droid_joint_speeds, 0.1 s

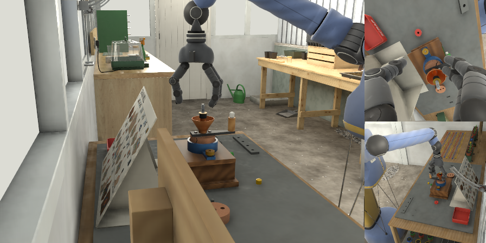R joints 125 31 -118 101 -76 27 14, 775 -170 245, 0 1 -100, -79 61 0, 89, tips 0 -56 176, 15 55 178, -15 55 178. Torso joints 592. Base. Camera 1203 888 487, -33 -91 -27, -94 34 -1

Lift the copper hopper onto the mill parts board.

[0.19, -0.43, -0.21, -0.17, 0.24, 0.26, 0.78, 0.41, 0.000, 0.000, 0.000, 0.000, 0.000, 0.000, 0.000, 0.000, 0.000, -0.003, 0.000, 0.000, 0.00]
